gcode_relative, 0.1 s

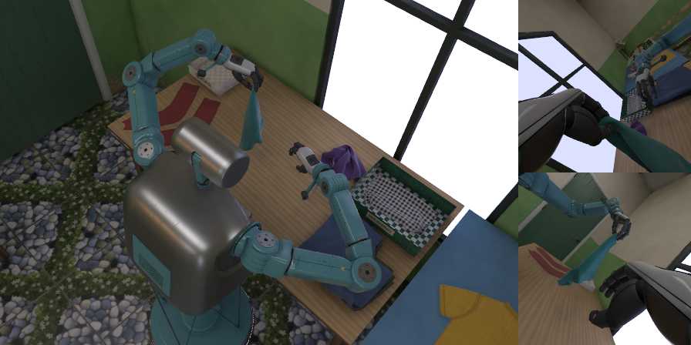R 463 -62 253, 19 54 -82, 28 77 57, 38, tips 15 20 124, 21 73 126, 4 73 125. L 484 171 422, 22 -29 -93, -43 83 -36, 0, tips 15 -44 122, 22 -57 125, 4 -54 124. Base. Camera -347 -609 1538, 43 38 -82, 69 -72 3

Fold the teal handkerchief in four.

T1 G91 G1 X0.8 Y-0.7 Z0.0 A0.0 B0.0 C0.0 S37.3
T2 G91 G1 X0.2 Y-1.9 Z-1.3 A0.9 B-2.3 C-2.1 S0.0
